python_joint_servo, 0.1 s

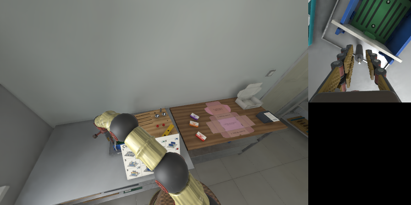R joints -45 47 20 65 0 47 96, 544 515 942, 0 0 -100, -77 -64 0, 27. Torso joints 338. Base. Camera 61 191 1833, 71 -8 -70, -10 -99 1
arm.servo_j([-0.789, 0.816, 0.354, 1.137, -0.008, 0.827, 1.670])
arm.gripper.move(0.027)
torso.move(0.338)
base.move(0.000, 0.000, 0.000)

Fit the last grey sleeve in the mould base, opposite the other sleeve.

arm.servo_j([-0.789, 0.783, 0.345, 1.150, -0.008, 0.856, 1.670])
